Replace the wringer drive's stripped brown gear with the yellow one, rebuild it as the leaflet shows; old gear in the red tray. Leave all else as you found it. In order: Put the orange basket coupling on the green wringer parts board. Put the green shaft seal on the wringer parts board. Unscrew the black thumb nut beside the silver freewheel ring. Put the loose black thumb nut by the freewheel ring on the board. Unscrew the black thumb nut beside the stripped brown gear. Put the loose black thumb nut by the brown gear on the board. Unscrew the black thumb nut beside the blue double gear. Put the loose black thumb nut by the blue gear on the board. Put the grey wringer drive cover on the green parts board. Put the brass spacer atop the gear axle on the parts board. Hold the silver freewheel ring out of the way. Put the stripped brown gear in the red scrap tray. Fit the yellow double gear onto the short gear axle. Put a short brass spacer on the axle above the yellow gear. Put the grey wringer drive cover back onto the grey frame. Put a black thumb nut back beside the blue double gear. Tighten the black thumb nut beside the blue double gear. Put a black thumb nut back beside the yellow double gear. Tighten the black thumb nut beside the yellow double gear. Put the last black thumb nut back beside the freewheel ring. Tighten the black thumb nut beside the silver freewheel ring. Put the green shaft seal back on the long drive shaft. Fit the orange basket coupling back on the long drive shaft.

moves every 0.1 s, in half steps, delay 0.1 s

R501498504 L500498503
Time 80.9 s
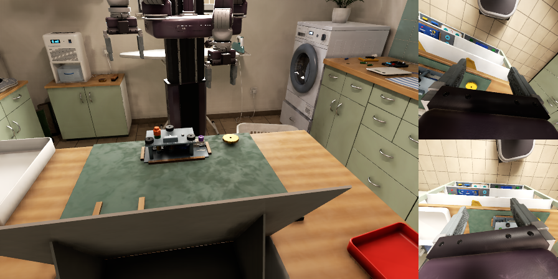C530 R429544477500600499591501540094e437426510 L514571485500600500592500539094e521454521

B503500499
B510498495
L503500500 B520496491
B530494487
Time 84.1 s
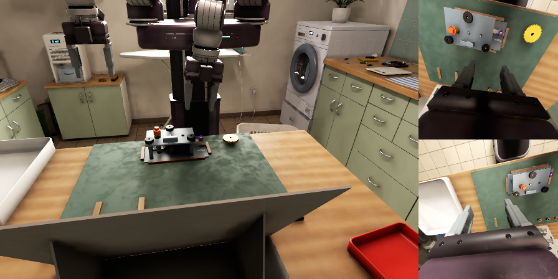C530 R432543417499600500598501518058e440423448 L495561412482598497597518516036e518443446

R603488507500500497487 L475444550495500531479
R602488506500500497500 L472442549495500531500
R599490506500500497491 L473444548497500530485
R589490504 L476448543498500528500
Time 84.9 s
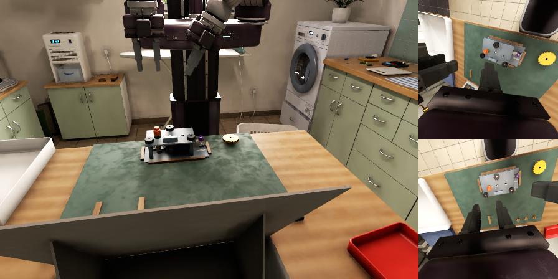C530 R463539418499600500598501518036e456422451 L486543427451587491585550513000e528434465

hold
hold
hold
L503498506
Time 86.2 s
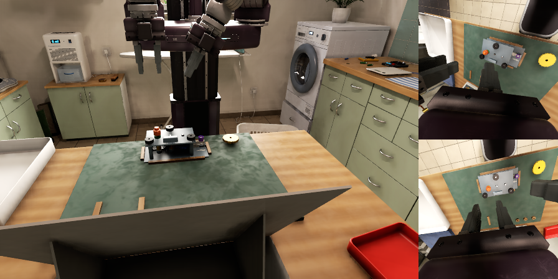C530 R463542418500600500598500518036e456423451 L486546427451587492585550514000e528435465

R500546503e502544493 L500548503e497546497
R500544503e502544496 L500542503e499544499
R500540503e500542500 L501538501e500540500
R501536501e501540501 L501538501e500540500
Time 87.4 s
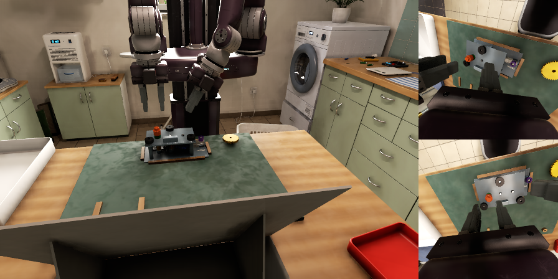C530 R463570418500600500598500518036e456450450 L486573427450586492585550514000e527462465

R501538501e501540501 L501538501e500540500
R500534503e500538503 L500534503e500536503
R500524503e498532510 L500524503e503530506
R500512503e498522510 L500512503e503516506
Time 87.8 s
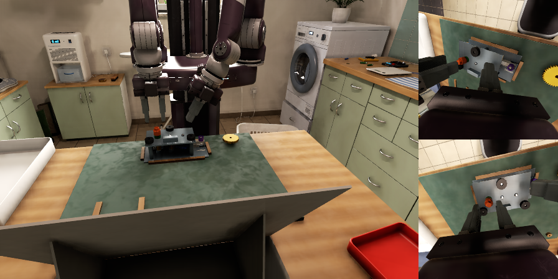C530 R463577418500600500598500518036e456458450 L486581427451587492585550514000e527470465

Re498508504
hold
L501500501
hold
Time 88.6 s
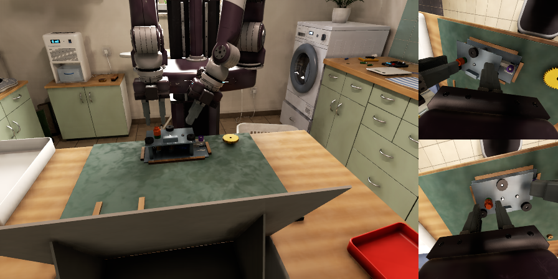C530 R463580418500600500598500519033e456461451 L485583427450586492585550514000e527473465

R502540496 L497534497
R500530500499500501500 L500526500
R500516503 L500514503
R501504504
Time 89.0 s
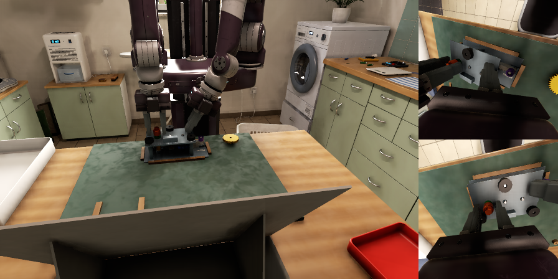C530 R463587416500600500598500519033e458466444 L485589426450586492585551514000e526478462

L500506503500500500500
hold
R500500500500500500467
hold
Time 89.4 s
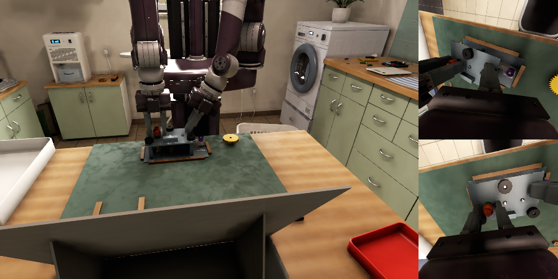C530 R463588417500600500598500519033e458466444 L485589426449586492585551514000e526479462

hold
hold
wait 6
R500490500
R500482500
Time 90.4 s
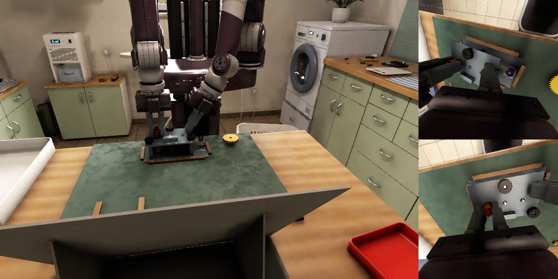C530 R463587417500600500598500519021e458466444 L485589426449586492585551514000e526479462

R500478500
R499474501 L501504504
R496478501 L501484504
R491482502 L505462503500500497510
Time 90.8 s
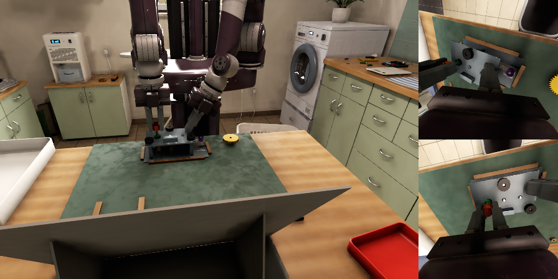C530 R463583416500600499598500519021e457464447 L485589426449586492585551514000e526479462

R474490507 L521452497500500494508
R451502511 L543456497502500490520
R430516514 L570470494502500482500
R415526516 L591482491504500475514
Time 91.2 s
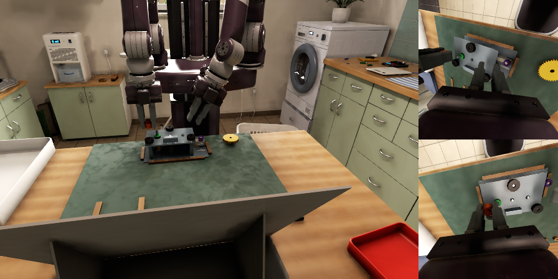C530 R455583418500600500598500519021e453463448 L491580426454589492588546514020e529471465

R413538516 L598488490506500473500
R414548518 L601490490504502472514
R418552517 L603490489504502472500
R423554515 L603488489504500472513
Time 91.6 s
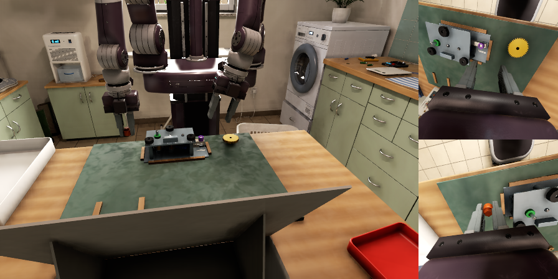C530 R437592421501600500598499519021e442467443 L513578423472596495595528515048e535465464

R437554513 L602488492506500471500
R454550512 L601488490506500471509
R477536507 L590490492503500473500
R493522504 L573492494503500479500
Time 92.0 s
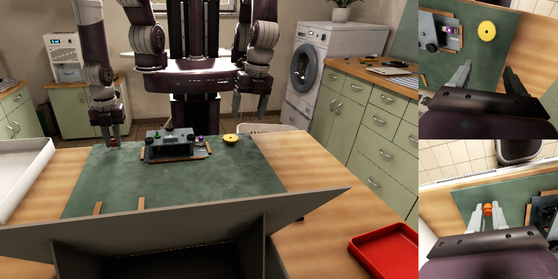C530 R425603423500600500598500519021e431476436 L534575420491600499598509515070e540462463

R500512503 L543494500502500487500
R501508504
hold
L501498501
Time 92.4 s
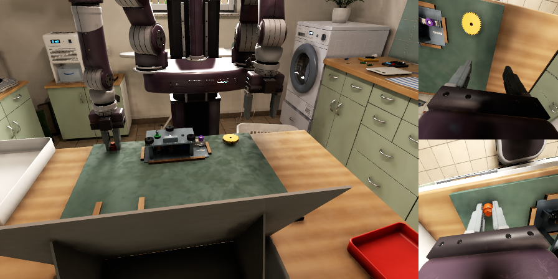C530 R425605423499600500598501519021e429480435 L542575420498600500599502515070e542462463

hold
hold
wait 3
L499500501
hold
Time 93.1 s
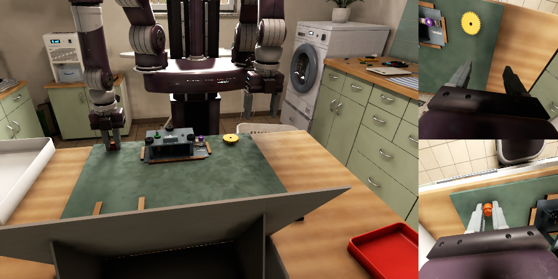C530 R425605423499600500598501519021e429480435 L542575420499600500599501515070e542462462

hold
hold
R500502500500500500513
hold
hold
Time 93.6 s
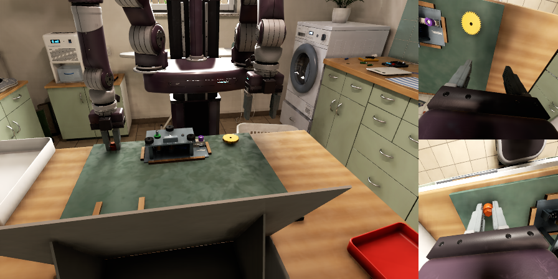C530 R425605423499600500598501519023e429480435 L541575420499600500599501515070e542462462

hold
R501488501
R501470501
R504454502
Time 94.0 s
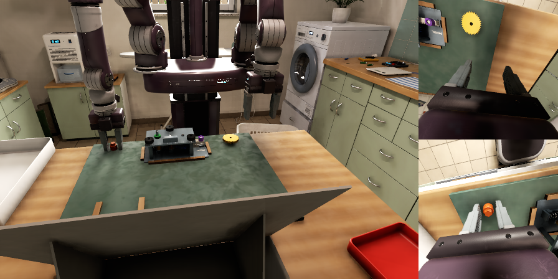C530 R425605423499600500598501519034e430479435 L541575419499600500599501515070e542462462

R511446501
R533446498
R563450492
R584454486 L501498501
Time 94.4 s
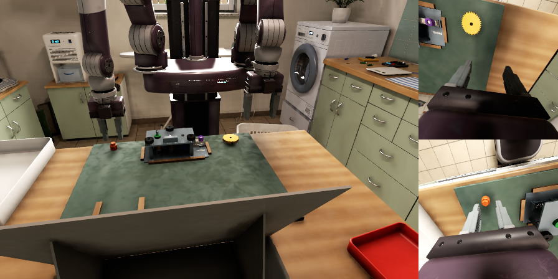C530 R429593422499600500598501519034e438468443 L541575420499600500599501515070e542462462

R593454487
R597458486
R600464486
R591478488
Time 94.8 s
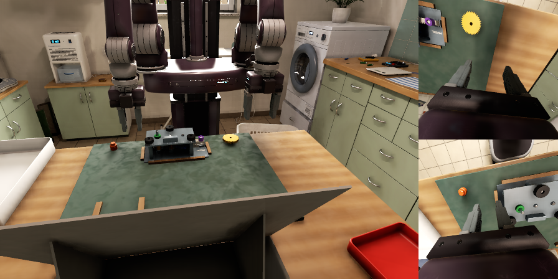C530 R447585419498600500598502519034e448464447 L541575419499600500599501515070e542462462

R576494489
R551506492
R524512497
R507512502
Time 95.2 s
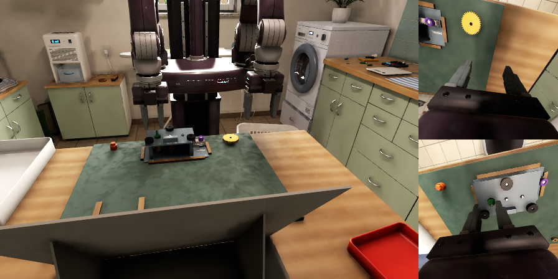C530 R462583416498600500598502519034e457463448 L542575420499600500599501515070e542462462

hold
R500502503
hold
hold
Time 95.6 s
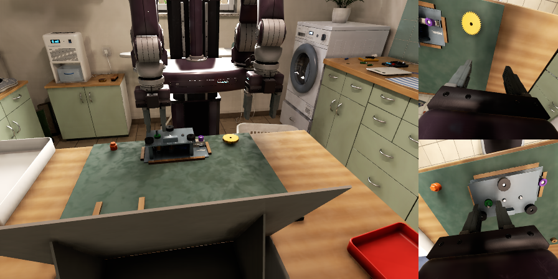C530 R463585416499600500598501519034e457465446 L541575420499600500599501515070e542462463

hold
R500510503
R500520503499502499500
R500524503
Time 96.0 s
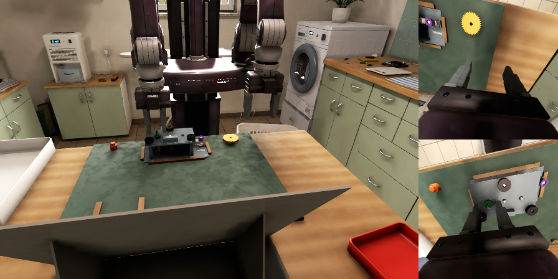C530 R463586416500600500598500519034e457465445 L541575420499600500599501515070e542462462

R500520503
R500514503
R501506501
R500502503
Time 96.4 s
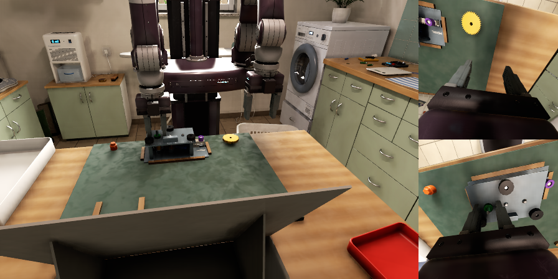C530 R463590416500600500598500518034e458468442 L541575419499600500599501515070e542462463

hold
hold
R500498500500500500482
hold
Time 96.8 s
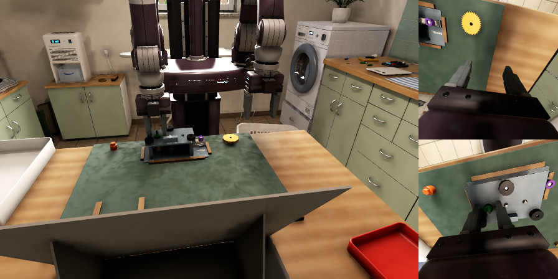C530 R463591416500600500598500518034e458468442 L541575420499600500599501515070e542462463

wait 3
R500500503500500500496
hold
R500498503
hold
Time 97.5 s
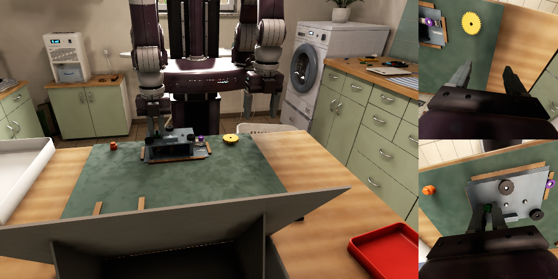C530 R463591416500600500598500518019e458469442 L541575420499600500599501515070e542462463

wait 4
R500498503
hold
hold
R500480503
R497460503500502500500
R490454495500512500500
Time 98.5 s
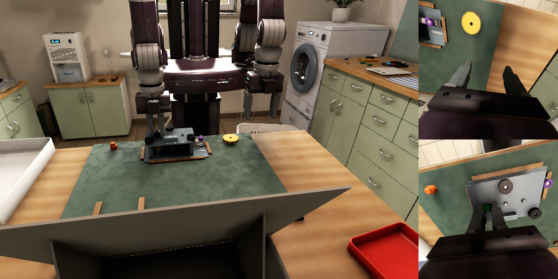C530 R463588417500600499598500518019e458467443 L541575419499600500599501515070e542462463

R480464486500526500500
R457488464500554500500
R437512444501582501500
R428532438501596501500
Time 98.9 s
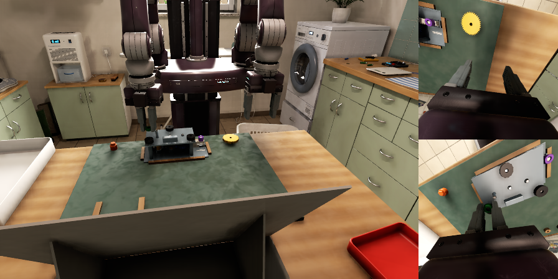C530 R457583411501600500599499488019e454464446 L542575420499600500599501515070e542462462

R430544439499600501500
R431556444499602501500
R436562450499600501500
R450564459499582501500
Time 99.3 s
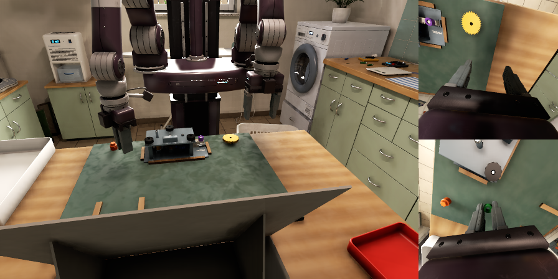C530 R440595397501600501558500418019e443477430 L541575420499600500599501515070e542462463

R465558470498560504500
R480542483497534503500
R493524495
R501512501
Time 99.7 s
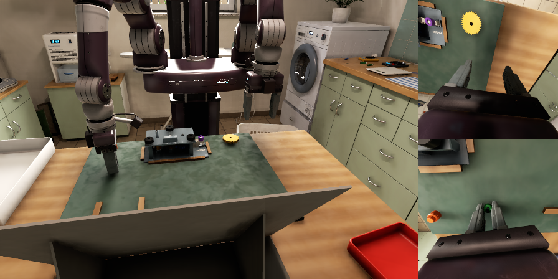C530 R435605392501600500532500405019e439485424 L541575419499600500599501515070e542462463

R503508503
hold
hold
R501502501501500499513
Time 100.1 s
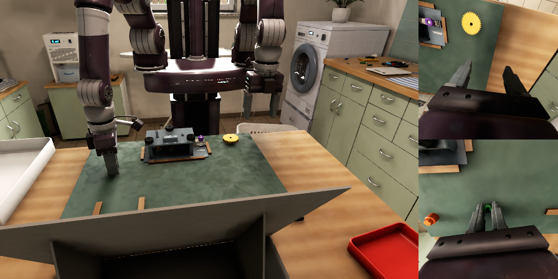C530 R435605392500600499532499405019e439486424 L541575420499600500599501515070e542462463

hold
hold
R501500504
R501490504500516500500
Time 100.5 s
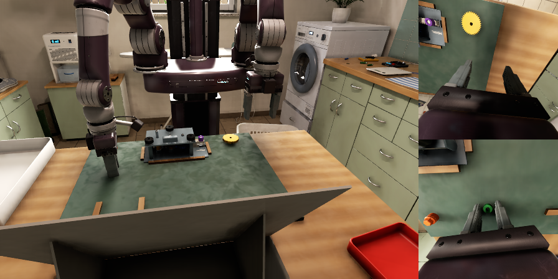C530 R435606392501600500532499405032e439486423 L541575420499600500599501515070e542462462

R501474504501544501500
R511456509501566501500
R526444517500576500500
R541438528500580500500
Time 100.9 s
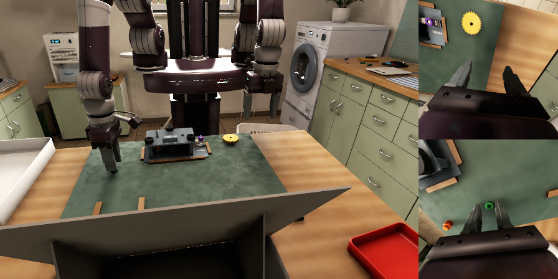C530 R437598394501600500490500401032e442479428 L541575419499600500599501515070e542462463

R555434537500584500500
R564438542501588501500
R571446547503588500500
R567462545501580499500
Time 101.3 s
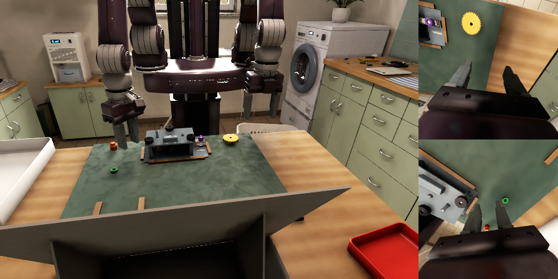C530 R450585402500600499432499427032e450468439 L541575420499600500599501515070e542462463

R557486537501566499500
R540504526501544499500
R518510514
R504510504501504499500
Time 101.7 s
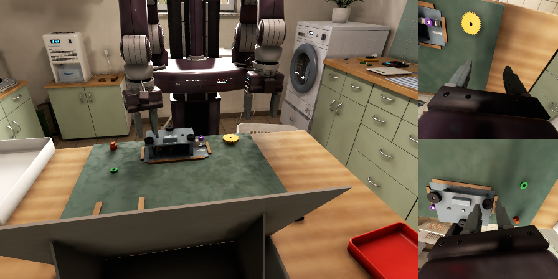C530 R459584408500600499412500453032e454466443 L542575420499600500599501515070e542462462

R500506503
R500502503
hold
hold
hold
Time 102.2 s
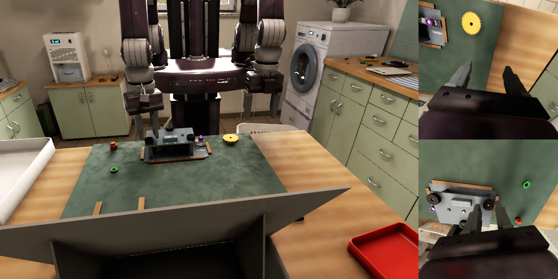C530 R459585408500600500411500454032e454467441 L541575420499600500599501515070e542462463

R499516501499512501500
R500532503499524501500
R500526503500518500500
R501512501
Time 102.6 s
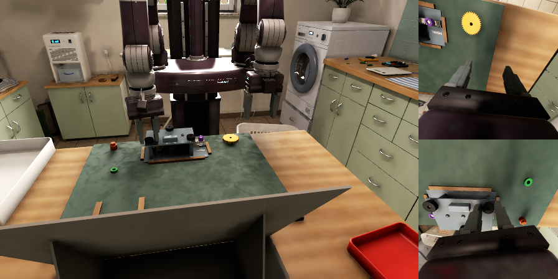C530 R459590408500600500407500463032e455469439 L541575420499600500599501515070e542462463

R500502503
hold
hold
R500500503500500500487
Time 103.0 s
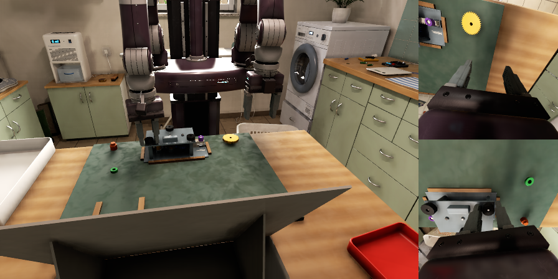C530 R459590408500600500407500464032e455470438 L541575420499600500599501515070e542462463

hold
R500498500
hold
R500498500499492501500
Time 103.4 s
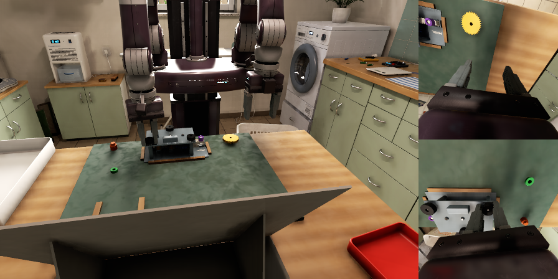C530 R459590408500600500407500464024e455470438 L541575420499600500599501515070e542462463

R500498503499454501493
R500498503500414500504
R500498503500394500500
R500498503500390500500
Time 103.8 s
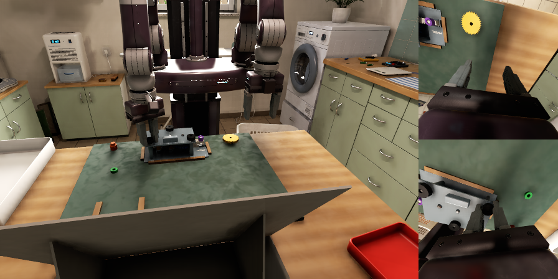C530 R459590408500600499430499428024e455470438 L541575419499600500599501515070e542462463

R500498503500388500500
R500498503500388500500
R500498503500390500500
R500498503500390500500
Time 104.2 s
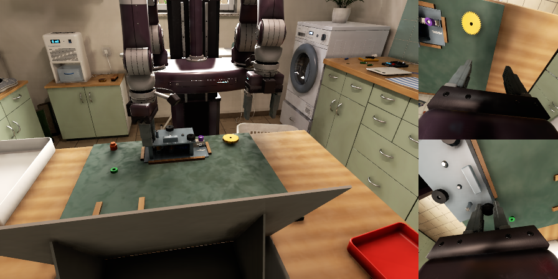C530 R459590408500600499516499401024e455470438 L541575419499600500599501515070e542462463

R500498503500390500500
R500498503500388500500
R500498503500390500500
R500498503500390500500
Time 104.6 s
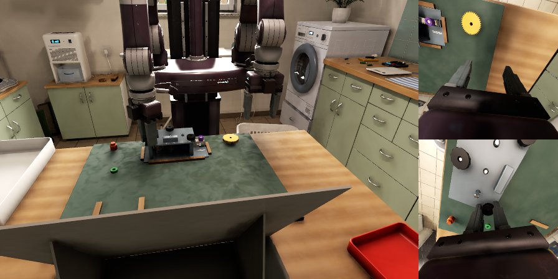C530 R459590408500600499578500437024e455470438 L541575420499600500599501515070e542462463

R500498503500388500500
R500498503500390500500
R500498503500390500500
R500498503500390500500
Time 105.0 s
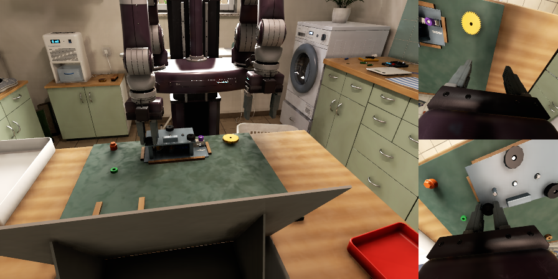C530 R459590408500600499599500514024e455470438 L541575420499600500599501515070e542462463

R500498503500388500500
R500498503500388500500
R500498503500390500500e500498492 Le500502500
R500498503500390500500
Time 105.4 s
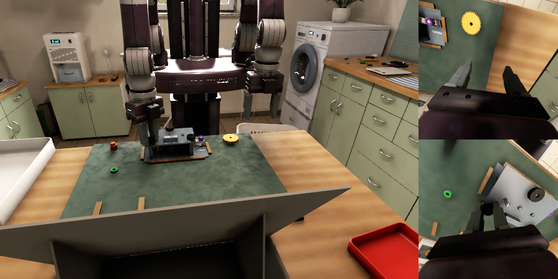C530 R459590408500600499556501583024e455470438 L541575420499600500599501515070e542462463

R499498501500390500500
R499498501500390500500
R499498501500388500500
R500498503500388500500
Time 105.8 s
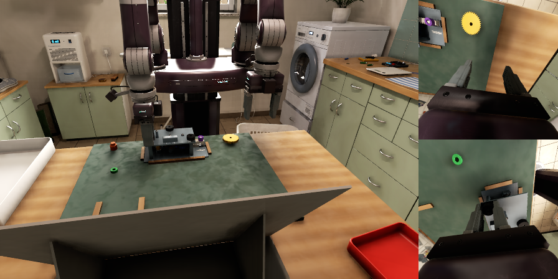C530 R459590408500600499477501597024e455470438 L541575420499600500599501515070e542462463

R500498503500390500500
R499498501500390500500
R499498501500390500500
R499498501500398500510
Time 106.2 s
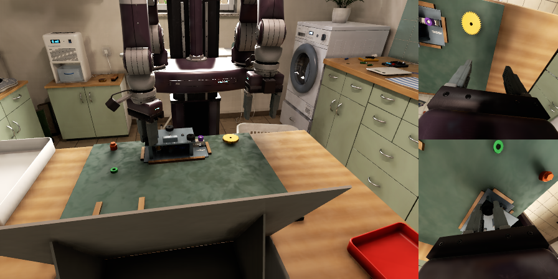C530 R459590408500600499413500549024e455470438 L541575420499600500599501515070e542462463

R499498501500436500507
R501498501500484500500
R501498501500542500500
R500498503500588500500
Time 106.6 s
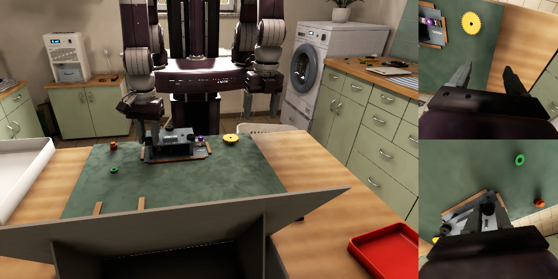C530 R459590408500600500403500526031e455470438 L541575420499600500599501515070e542462463

R500498503500608500500
R500498503500610500500
R501500501500610500500
R500500500500612500500
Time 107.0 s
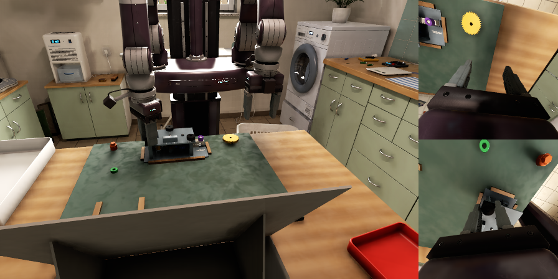C530 R459590408500600499443501582031e455470438 L541575420499600500599501515070e542462463

R499498501500612500500
R500498503500610500500
R500498503500610500500
R500498503500612500500
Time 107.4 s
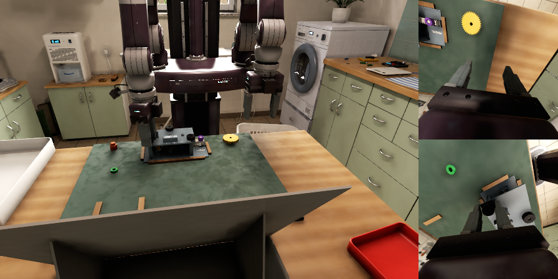C530 R459590408500600499532501595031e455470438 L541575420499600500599501515070e542462463

R500498503500612500500
R501498501501610499500
R501498501501610499500
R500500503500610500500
